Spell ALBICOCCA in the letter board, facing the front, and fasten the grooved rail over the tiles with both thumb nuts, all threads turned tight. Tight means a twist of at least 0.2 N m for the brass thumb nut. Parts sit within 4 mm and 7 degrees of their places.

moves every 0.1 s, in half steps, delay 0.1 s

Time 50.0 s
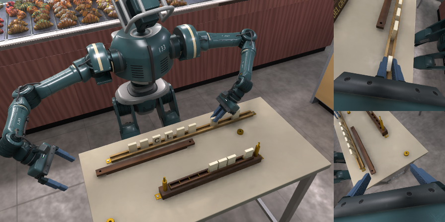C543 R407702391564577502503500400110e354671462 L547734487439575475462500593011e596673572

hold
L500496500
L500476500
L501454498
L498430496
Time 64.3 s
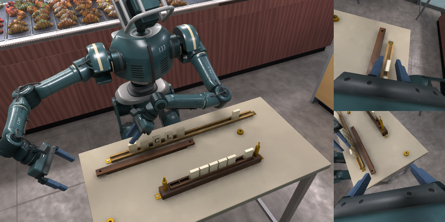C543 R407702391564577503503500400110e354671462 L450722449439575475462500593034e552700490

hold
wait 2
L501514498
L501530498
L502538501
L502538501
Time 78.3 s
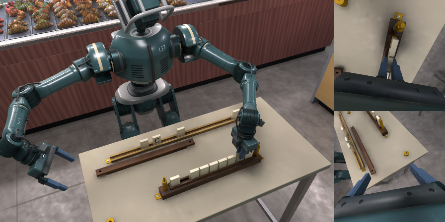C543 R407702391564577502503500400110e354671462 L567729428500600500537500407011e580677502

hold
L500500500500500500519
hold
hold
hold
hold
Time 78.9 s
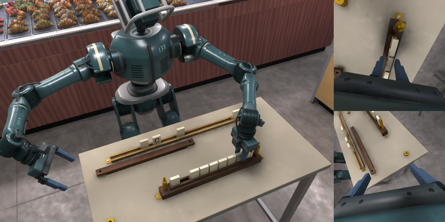C543 R407702391564577503503500400110e354671462 L567729428500600500537500407030e580677502

hold
L500488500
L500464500
L488446504500504500500
L469442512500510500500
L445456520500528500504
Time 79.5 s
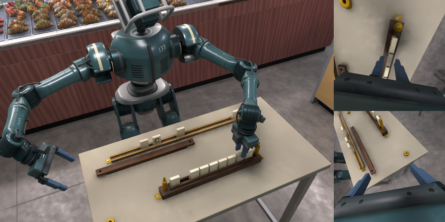C543 R407702391564577503503500400110e354671462 L565721428500600499535499406030e581673502

L424478528500554500500
L414496532500572500500
L417504531502580501500
L425504526502580501500
L430504525500580500500
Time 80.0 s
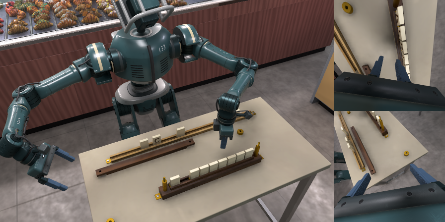C543 R407702391564577503503500400110e354671462 L544717436500600500477500403034e580673501

L433504524500580500500
L437504522500580500500
L440504521500580500500
L441504522500580500500
L441504522502580501500
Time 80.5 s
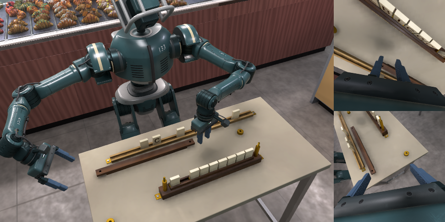C543 R407702391564577503503500400110e354671462 L527718442500600499416500446034e577674498

L440502521501580503500e483496482
L440502521499580502500e481494481
L440504521500582500500
L437504522500580500500
L436504524500580500500
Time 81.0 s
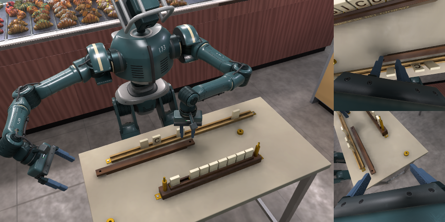C543 R407702391564577502503500400110e354671462 L512718448500600500401500512034e572673493

L433504524500580500500
L428504526500580500500
L421506529499580502500
L413510530499576502500
L423516530500560500500
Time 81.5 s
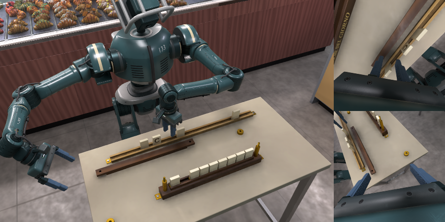C543 R407702391564577502503500400110e354671462 L490720456500600499443501582034e558673484

L445522520502534501500
L470520510502512501500
L489512503
hold
L500500500500500500500
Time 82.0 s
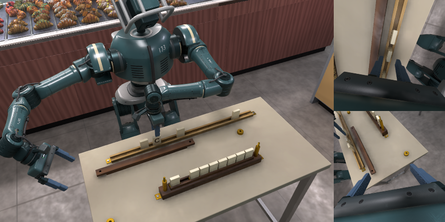C543 R407702391564577503503500400110e354671462 L479724460500600500463500593034e552675481

hold
hold
L502514501
L502530501
L502538501
L500538500
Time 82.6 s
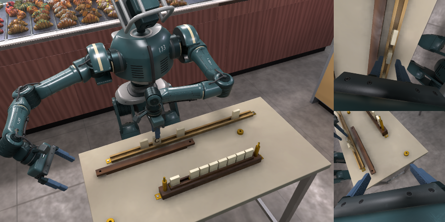C543 R407702391564577503503500400110e354671462 L479729460500600500463500593034e552678482

L500532500
L500526500497500501466
L500516500
L500504500500500500500
L500500500
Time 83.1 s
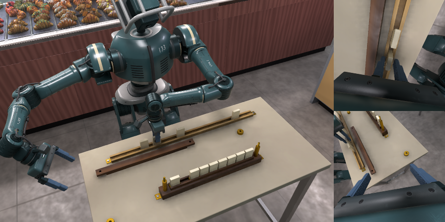C543 R407702391564577502503500400110e354671462 L479735460499600499463501593015e552681482

hold
hold
L500496500
L500476500
L501450498500498500500
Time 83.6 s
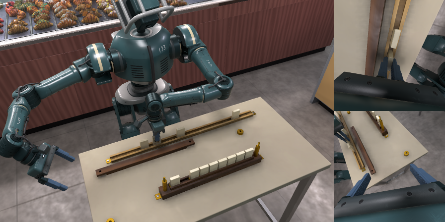C543 R407702391564577503503500400110e354671462 L479733460499600499463501593011e552680482

L503426495500488500500
L506416487500474500500
L514432473500450500500
L522456462502426501500
L525476456502416501500
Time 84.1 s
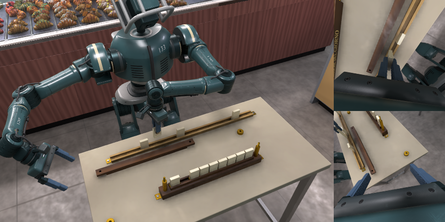C543 R407702391564577502503500400110e354671462 L482715455499600499431500573011e553671481

L525488456500416500500
L524494458499416497500
L523494460501414498500
L522496462500416500500
L520496463500416500500
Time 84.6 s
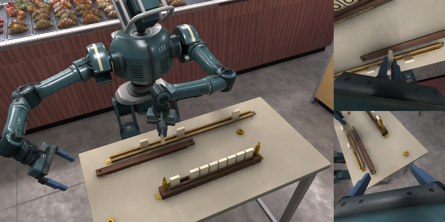C543 R407702391564577502503500400110e354671462 L488713444500600500400500508011e553669481

L519496465500416500500
L518494464498414499500
L519494462498414499500
L520496463500416500500
L520496463500416500500
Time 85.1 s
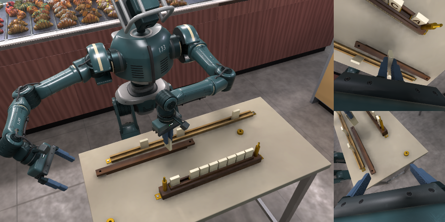C543 R407702391564577502503500400110e354671462 L494712433500600500431500428011e552668481

L522496462500416500500
L523496460498414499500e487500494
L523494455498414499500e484504495
L525494452500416500500e478496491
L529496445500420500500
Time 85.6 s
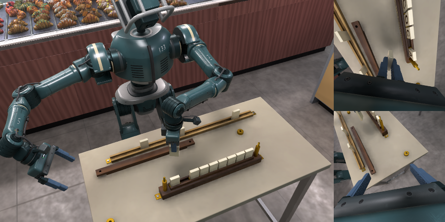C543 R407702391564577503503500400110e354671462 L501710421500600500504500400011e548668479

L533496431500438500500
L534498422500460500500
R500500500 L527506437498482499500
L518516459
L508512479
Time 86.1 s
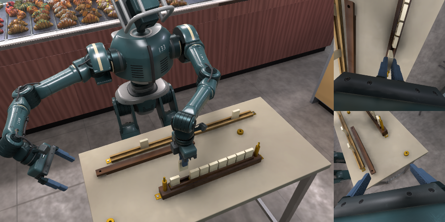C543 R407702391564577503503500400110e354671462 L508711405501600500537500407011e534664475

hold
hold
L500500500500500500500
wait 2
L500508500
L499520502
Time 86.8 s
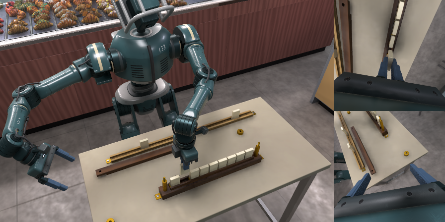C543 R407702391564577502503500400110e354671462 L509712404501600500537499407011e533664475

L500534500
L500544500
L500548500
L500542500
L500532500
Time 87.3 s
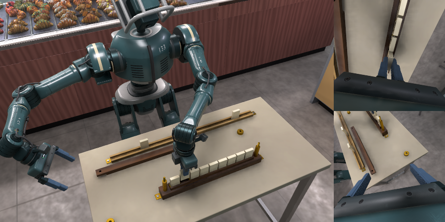C543 R407702391564577503503500400110e354671462 L508724404501600500537499407011e533670475

L500524500
L500520500
L500518500
L500510500
hold
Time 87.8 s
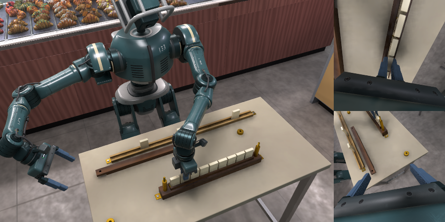C543 R407702391564577502503500400110e354671462 L508729404501600500537499407011e533673475

hold
R509510515500498500460 L500502500499500502519
R522520533499494502460 L500498500
R533530553499486502460 L500476500
R540538568499482502460 L499452502500502500523
R546544573499478502460 L501444517498522503500
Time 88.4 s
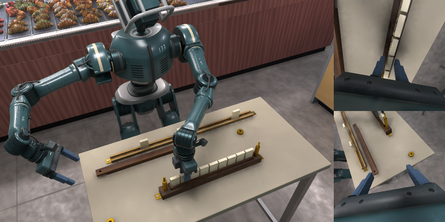C543 R411706398563578505509500400087e352670465 L508727404500600499537499407030e534672476

R548546575501474503468 L502450534495544508500
R546548573501474503500 L506470546493562512500
R542552569499476502500 L503490552490574513500
R533564556499480502500 L502500550488580511500
R526570542500486500500 L502504546486580510500
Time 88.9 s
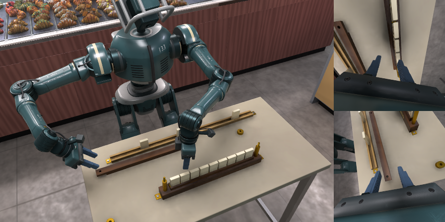C543 R424719418558579519531499405046e349670469 L509717413492600495493494400046e552671481

R514558523500492500500 L501506540484578511500
R505540510 L501506540481576512500
R501520503 L501504540478576510500
R500508500 L502506539477576507500
L501504536472576506500
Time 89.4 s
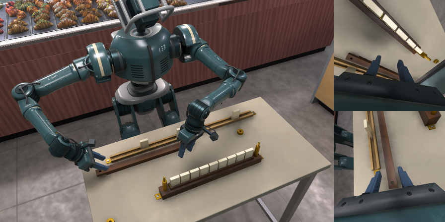C543 R427732424557579523538500407046e350673468 L509718426475596489425474439046e570678492

L501504536471576505500
L500504538469574504500
L500504538469574504500
L502504539465572504500
L502504539463570503500
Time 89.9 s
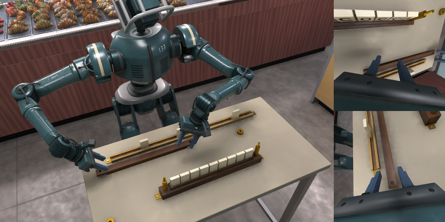C543 R427733424557579523538500407046e350673468 L510719437461591484408463512046e580683504

L502506542461570502500
L501506543460570501500
L502510546457568501500
L503516549455566500500
L504532550456560499500
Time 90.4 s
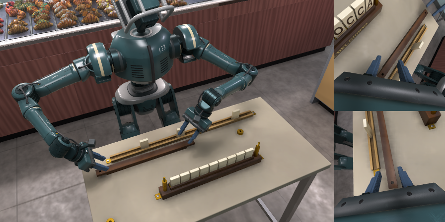C543 R427732424557579523538500407046e350673468 L510721449448583479438480576046e588689519

L505546548463550498500
L503548533479528499500
L502542515493510500500
L501526506
hold
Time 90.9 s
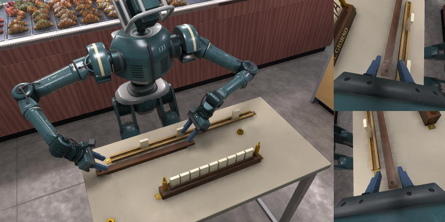C543 R427732424556579523538500407046e350673468 L511732458442578478464500593046e590693529

hold
hold
R498514499 L498516499
R497530498 L498532499501498498500
R497538498502502501500 L498538499
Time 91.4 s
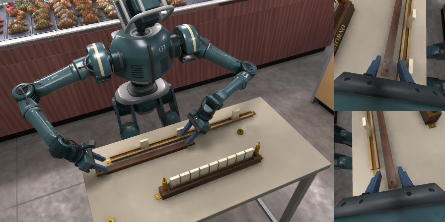C543 R427736423556579523538500407046e350674468 L511736458442579478463500593046e590695529

R498536499e504502493 L500536500
R500532500 L500532500
R500524500 L500526500
R499516502 L500516500
hold
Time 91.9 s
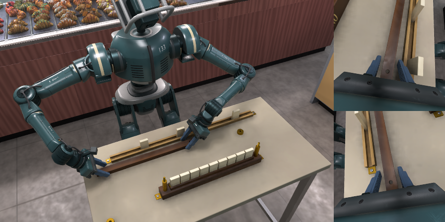C543 R427743423556579523537500407046e351675467 L511743458443579477463500593046e589698530

L500500500
R500500500500500500473 L500500500500500500473
hold
hold
hold
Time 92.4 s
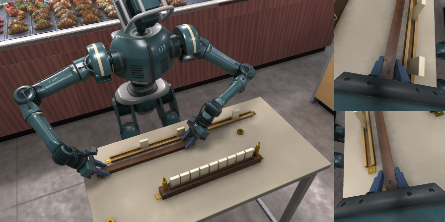C543 R427743423556579523537500407030e351676466 L511743458443579477463500593030e589698530

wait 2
R500496500 L500496500
R502476497 L502476497
R503452492 L504452493
R504428490 L504428490
R509414489 L510414487
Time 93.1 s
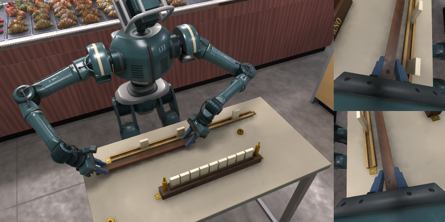C543 R427736422556579523537500407029e351673467 L511736457443579477463500593029e590694528

R530416486 L530416486
R554432484 L554430484
R575456481 L576454484
R588476479 L589476482
R594488481 L593488483
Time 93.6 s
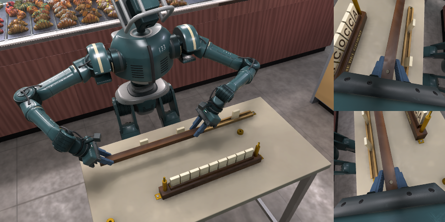C543 R441718418556580523537500407029e359676457 L525718452443579478463500593029e593687531

R594490481 L595490484
R596492482 L595490484
R596490482e572508448 L596490482
R594490481498498499500 L595490484
R594490481 L595490484498498499500
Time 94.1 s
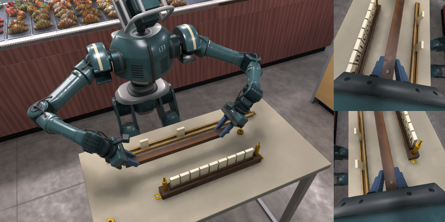C543 R467715413556580522537500407029e378680443 L551716447443579478463500593029e595684533

R593492483 L595492484
R589492482 L589492485
R570494487 L570494487
R546496491 L546494491
R522496495 L524496496
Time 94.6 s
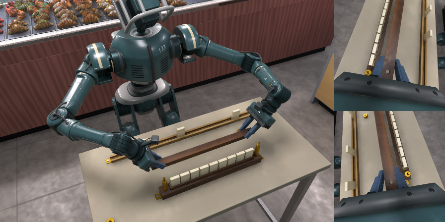C543 R490713409556580522537500407029e397681435 L574714443443579477463500593029e594682530

R508498498
hold
hold
R506502487 L507502485
R511504471 L512504470
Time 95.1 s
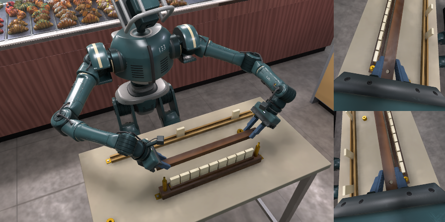C543 R492713408556580522537499407029e399681435 L576713443443579477463500593029e594681528

R514504462 L516508458
R515504460500500500500 L518508457
R513504468 L513508468
R507506481 L509508482
R504504493 L505506492
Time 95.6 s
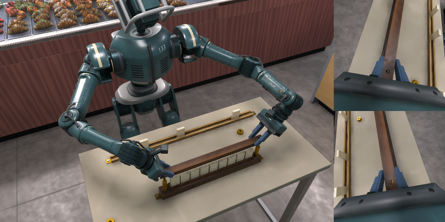C543 R496715398556580522537500407029e407680433 L579715433443579477463500593029e589681517

R502502497
hold
L500500500501498498500
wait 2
R500504500 L501506498
R500508500 L501510498
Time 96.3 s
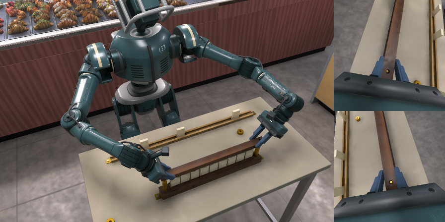C543 R496715398556580522537500407029e408680433 L580716433443579477463500593029e589681517

R501514503 L502516501
R501518503 L502520501
R500524500501500498500 L501522498
R501520498 L501522498
R500518500 L501520498
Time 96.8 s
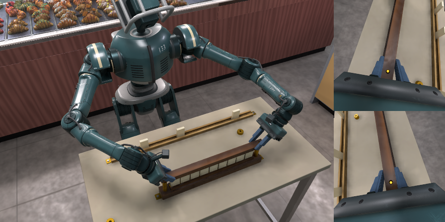C543 R496720398556580523537500407029e408683434 L580721433443579477463500593029e589683517

R500516500 L501518498
R500510500 L500512500
hold
hold
R500504500500500500518 L500506500500498500518
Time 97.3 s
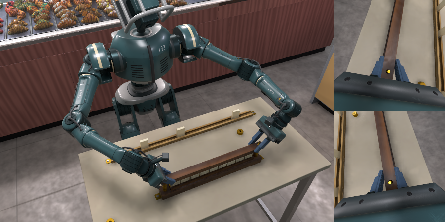C543 R496723398556579522537500407029e408684434 L580723433443579477463500593029e588683517

hold
hold
L501498498500500500500
hold
hold
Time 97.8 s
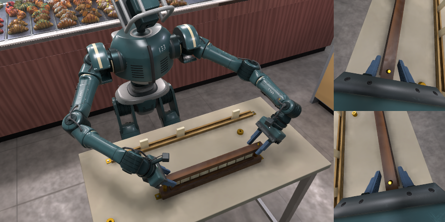C543 R496723398556579522537500407047e408684434 L580724432443579477463500593047e588684517

R500486500 L500488500
R500462500 L500464500
R490446494499498502505 L501440503507492500505
R470448484495494504500 L500426507518478497500
R445468468486488510500 L501436522529464495500
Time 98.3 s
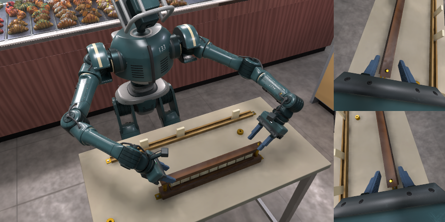C543 R494715397555580522538499408052e408681433 L580715433445580477458496591052e589681517

R418496454478480517500 L498468546536454492500
R403516447474474524500 L497498562541446490500e526482556
R401524443470468529500 L498518567542438489500
R399526442471464531500 L499526566541432488500
R399526442473462532500 L499530563537430486500
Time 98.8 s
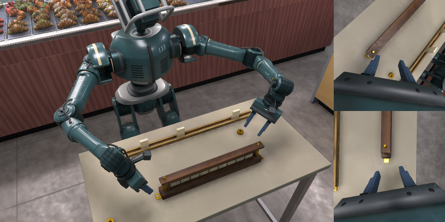C543 R471716384534593513560490421052e404674433 L580711447463591484419476554052e595674528

R399526442474462534500 L499528563534428483500
R401528443480462532500 L499528563531426484500
R410540448485468528500 L499532566528426482500
R426560456489478521500 L498538567523426479500
R450568471493486515500 L499550566518430478500
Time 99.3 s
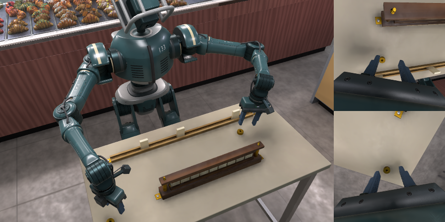C543 R442727368502600501585499447052e404672433 L579720466489599495403488477052e598673544

R476556485 L499566558513438482500
R493536496 L500570542507456488500
R498516499 L499556521503480495500
L500536507
L500516500
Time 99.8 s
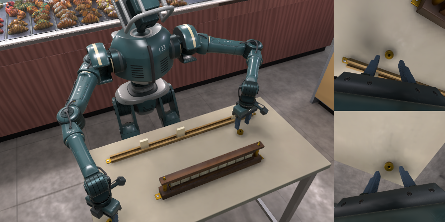C543 R439735366499600500586501450052e405675433 L579735476500600499416499446052e599676549

R502500501 L500504500
hold
hold
hold
R500520500500500500493 L500520500501500498493
R500540500 L500542500
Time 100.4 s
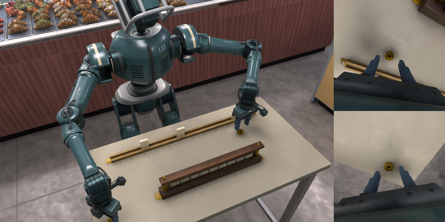C543 R439737366499600500586501450046e406676433 L579737476500600500416500446052e598677549

R500546500 L500546500
R502538501500500500471 L500538500500500500471
R500522500 L500522500
hold
hold
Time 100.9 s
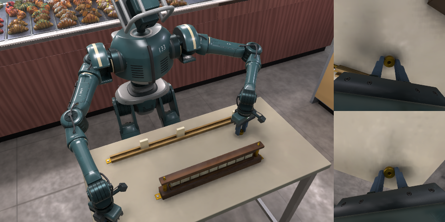C543 R439745366499600500586501450029e407679433 L579745476500600500416500446029e598679548

R500498500 L500496500
R500478500 L500478500
R500452500 L500454500
R500424500 L499428502
R502406501 L500408500500498500500e505466503
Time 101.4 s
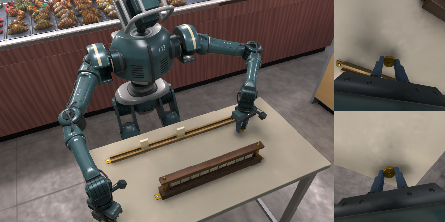C543 R439735366499600500586501450029e405675433 L579736476500600500416500446029e598677549

R505398503500498500500 L500400496500482500500
R512400507500492500500 L501404491500464500500
R533412518500476500500 L502422478500444500500
R555430532500458500500 L506440464500426500500
R572454543500444500500 L509458456500420500500
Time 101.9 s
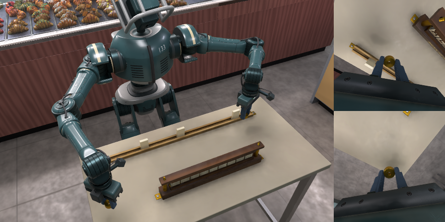C543 R444712369499600499592501461029e404666432 L580714473501600499438500421029e599671546

R583472549500436500500 L509470451500418500500
R588486552502430501500 L510480450500418500500
R589492551503428499500 L511486448500420500500
R589494551501428498500 L509490447500420500500
R588492552500430500500 L508492446498418499500
